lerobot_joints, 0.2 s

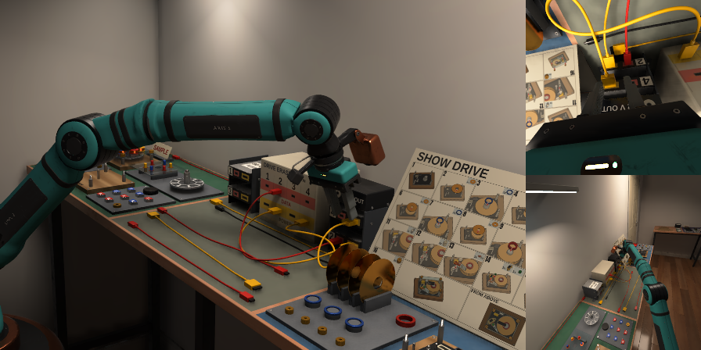R joints 72 38 46 17 81 -59, 439 -932 121, 35 -15 -92, 24 97 -7, 36. Camera -761 -1619 576, 77 58 -27, 61 -79 3
{"j1.pos": 71.5, "j2.pos": 38.0, "j3.pos": 45.9, "j4.pos": 16.7, "j5.pos": 80.7, "j6.pos": -59.1, "grip.pos": 33}

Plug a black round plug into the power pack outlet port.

{"j1.pos": 71.7, "j2.pos": 33.0, "j3.pos": 52.5, "j4.pos": 20.2, "j5.pos": 81.9, "j6.pos": -68.3, "grip.pos": 33}
